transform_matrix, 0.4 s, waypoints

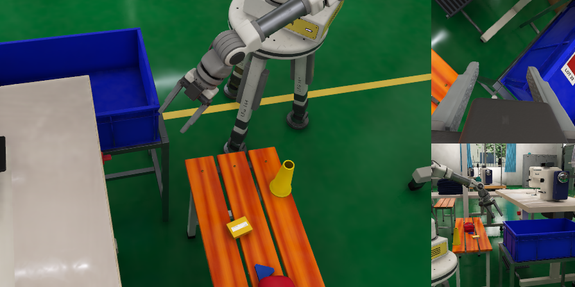R 634 -21 686, 41 -34 -84, -10 -94 33, 62. Camera 1301 380 1667, -54 -23 -81, -49 87 8
matrix: 0.906 -0.100 0.412 0.634 0.052 -0.939 -0.341 -0.021 0.421 0.330 -0.845 0.686; gripper: 0.062

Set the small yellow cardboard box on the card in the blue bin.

matrix: 0.835 -0.344 0.430 0.669 -0.217 -0.923 -0.317 0.112 0.506 0.171 -0.845 0.610
